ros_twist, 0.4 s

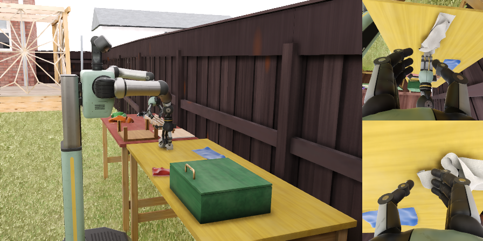R 534 101 56, 1 -1 -100, 0 100 -1, 37, tips 0 -28 145, 23 26 147, 0 26 147, -23 26 147. L 502 314 211, 0 -42 -91, 100 0 -1, 40, tips 0 30 145, 23 -28 147, 0 -28 147, -23 -28 147. Base. Camera -150 -2111 634, 33 93 -18, 94 -33 1

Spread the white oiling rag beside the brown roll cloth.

right_twist: {linear: {x: 0.000, y: 0.000, z: -0.041}, angular: {x: 0.01, y: -0.01, z: 0.00}}
right_gripper: {position: 0.036}
right_thumb: {thumb_x: 0.000, thumb_y: 0.000, thumb_z: 0.000}
right_index: {index_x: 0.000, index_y: 0.000, index_z: 0.000}
right_middle: {middle_x: 0.000, middle_y: 0.000, middle_z: 0.000}
right_ring: {ring_x: 0.000, ring_y: 0.000, ring_z: 0.000}
left_twist: {linear: {x: 0.000, y: 0.000, z: 0.000}, angular: {x: 0.00, y: 0.00, z: 0.00}}
left_gripper: {position: 0.040}
left_thumb: {thumb_x: 0.000, thumb_y: 0.000, thumb_z: 0.000}
left_index: {index_x: 0.000, index_y: 0.000, index_z: 0.000}
left_middle: {middle_x: 0.000, middle_y: 0.000, middle_z: 0.000}
left_ring: {ring_x: 0.000, ring_y: 0.000, ring_z: 0.000}
cmd_vel: {linear: {x: 0.000, y: 0.000}, angular: {z: 0.000}}
